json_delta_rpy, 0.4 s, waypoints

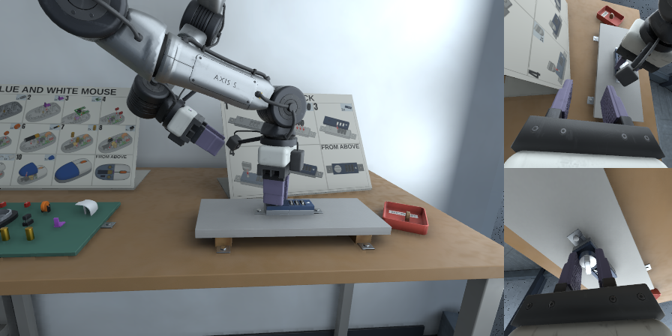R 199 64 72, 0 0 -100, -29 96 0, 26. L 35 68 153, 62 54 -57, 66 -76 0, 48. Base. Camera 480 -409 275, -56 78 -26, 81 59 3

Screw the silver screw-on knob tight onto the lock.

{"right": {"position": {"x": -0.9, "y": -1.4, "z": 0.0}, "rotation": {"roll": 0.4, "pitch": 0.3, "yaw": -50.2}, "grip": 0.00}, "left": {"position": {"x": 0.1, "y": -1.2, "z": 0.0}, "rotation": {"roll": -0.1, "pitch": 0.1, "yaw": 0.0}}, "base": {"forward": -0.1, "left": -0.1, "turn_left": 0.0}}
